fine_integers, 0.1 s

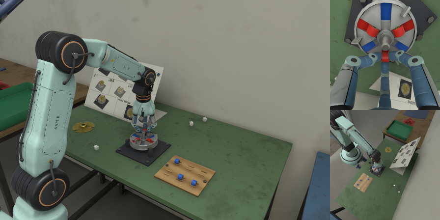R 438 -42 917, 10 5 -99, 4 100 5, 15, tips 0 -16 146, 15 8 147, -12 7 146. Base. Camera -375 -585 1523, 78 43 -47, 49 -87 2
43770,-4176,91714,627,30364,792,1477,0,-1554,14605,1470,786,14655,-1209,696,14584,0,0,0

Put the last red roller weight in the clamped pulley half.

43749,-4179,91105,630,30362,790,0,0,-1335,14561,1162,448,14470,-1109,630,14546,-1,13,-1
